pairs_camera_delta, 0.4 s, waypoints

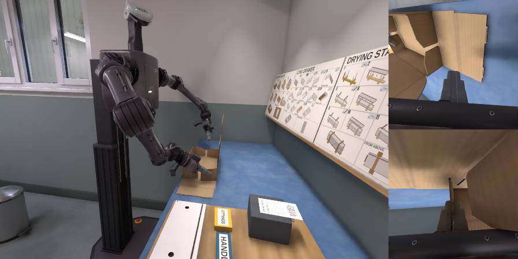R 67 207 861, 81 52 27, -17 -24 96, 2. L 105 66 1285, 8 84 -53, 30 49 82, 0. Base. Camera 437, 3 -97 -22

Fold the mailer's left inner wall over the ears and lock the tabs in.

R: position x=+1 y=+6 z=+3 rotation rx=-0.7 ry=-0.6 rz=-1.1 grip=-2 | L: position x=+5 y=+14 z=+47 rotation rx=+0.8 ry=-0.9 rz=+2.1 | base forward=+0 left=+0 turn_left=+0.0
